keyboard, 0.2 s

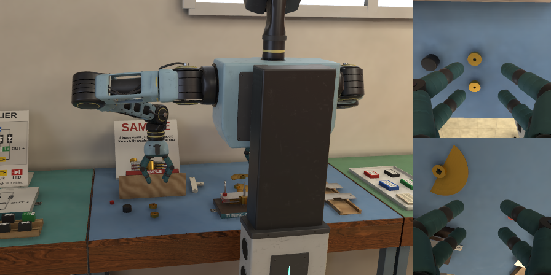R 214 558 1707, 4 100 -7, 85 0 52, 39, tips 19 -28 131, 19 28 131, -19 28 131, -19 -28 131. L -159 558 1510, 2 100 -9, 98 0 20, 40, tips 18 28 131, 19 -28 131, -19 -28 131, -19 28 131. Base. Camera 666, 0 26 96, 100 -2 0

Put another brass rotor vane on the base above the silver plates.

R> a2 w5 x8 thumb 0 3 -1 index 0 -5 -1 middle 0 -5 -1 ring 0 5 -1 L> a24 r8 x9 thumb 0 -2 0 index 0 3 0 middle 0 4 0 ring 0 -4 0
